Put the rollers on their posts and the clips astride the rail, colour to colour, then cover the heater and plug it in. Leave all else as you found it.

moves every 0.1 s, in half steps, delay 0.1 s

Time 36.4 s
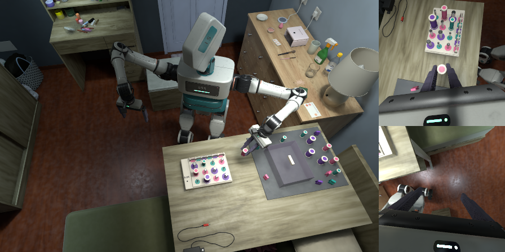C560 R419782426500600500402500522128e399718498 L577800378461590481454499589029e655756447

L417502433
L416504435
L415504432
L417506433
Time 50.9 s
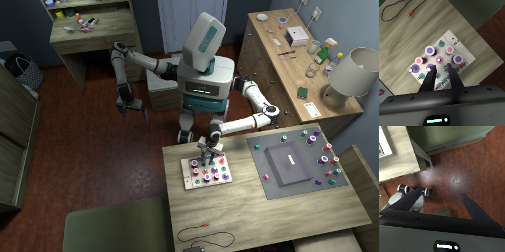C560 R419783426500600500402500522128e399719498 L526807366489596476409500542035e603739403

L608500502497506501500
L608500506498506499500
L607500510498506499500
L605500513497506501500e587518569
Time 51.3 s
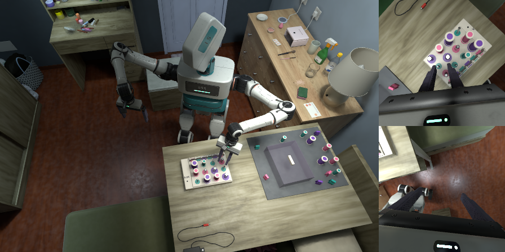C560 R419782426500600500402500522128e399719498 L548807366487596474411500546035e626743413

L606500516497506501500
L606500520497508501500
L604500524497508501500
L602500528497506501500
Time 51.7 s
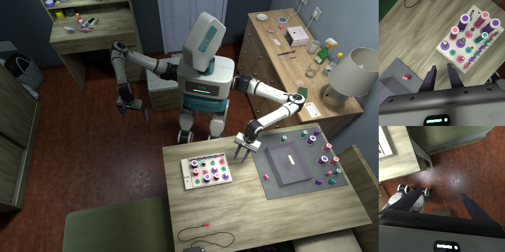C560 R419783426500600500402500522128e399718498 L574807370483595472414500551035e645749430

L602500532496506503500
L601500536496508503500
L599500539497508501500
L597500543497508501500
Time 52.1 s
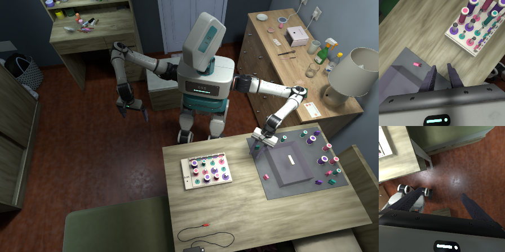C560 R419782426500600500402500522128e399718498 L597807378479593470417500556035e656759452

L595500546497506501500e511546592
L595500551497506501500e502548583
L592502554499508502500e496544581
L591504555499506502500e490542575
